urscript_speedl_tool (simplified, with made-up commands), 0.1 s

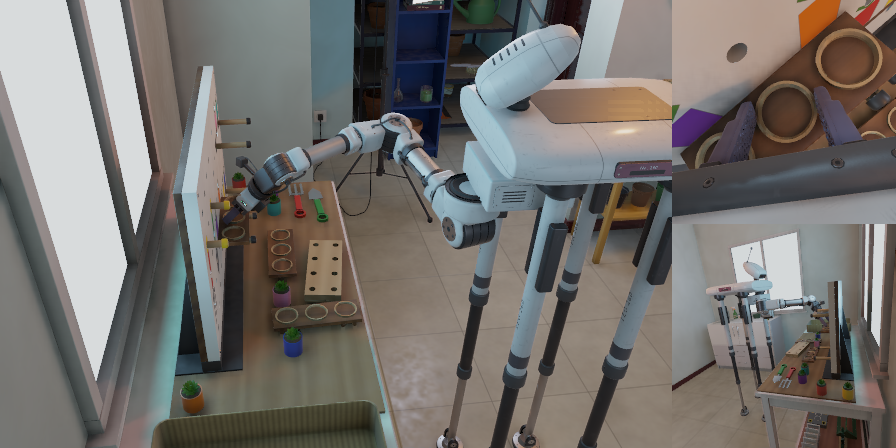R -274 889 1400, -61 74 27, 39 -1 92, 57. Base. Camera 1116, 0 55 83, 100 0 0

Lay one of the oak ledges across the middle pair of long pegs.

speedl(in_tool([0.000, 0.000, 0.000, 0.00, 0.00, 0.00]), a=5)
rq_move(99)
set_base([0.000, 0.000, 0.00])
